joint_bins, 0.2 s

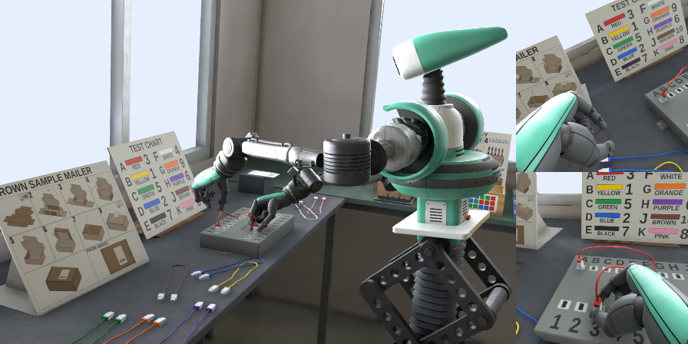R joints 48 27 -68 100 23 -46 83, 504 87 59, 0 61 -79, 100 3 3, 2, tips 19 35 123, 17 60 125, 6 45 63, -10 43 56, -22 41 51. L joints 121 92 -120 114 84 -44 34, 487 349 186, 4 -33 -94, -100 -8 -1, 9, tips 15 -29 125, 15 -64 125, 6 -44 74, -10 -41 66, -22 -39 59. Torso joints 261. Base. Camera -427 1721 635, 49 -85 -21, -86 -51 6

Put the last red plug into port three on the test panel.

128 128 128 128 129 128 128 10 128 127 128 128 129 128 128 128 128 128 128 128 128 128 128 118 132 128 153 56 103 163 24 128 128 128 128 128 128 128 128 128 128 128 128 128 128 128 128 128 128 128
